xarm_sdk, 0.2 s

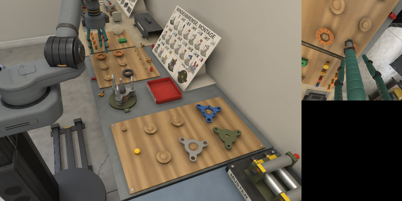R 379 469 923, -1 -1 -100, -32 -95 1, 77. Base. Camera 247 -659 1549, 27 68 -68, 93 -36 1
arm.set_servo_cartesian([379.4, 469.4, 922.9, 179.5, 0.2, -18.9])
arm.set_gripper_position(508)
base.move(0.0, 0.0, 0.0)

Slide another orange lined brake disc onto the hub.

arm.set_servo_cartesian([380.0, 471.5, 922.2, 179.9, 0.2, -18.9])
base.move(0.0, -0.1, 0.0)
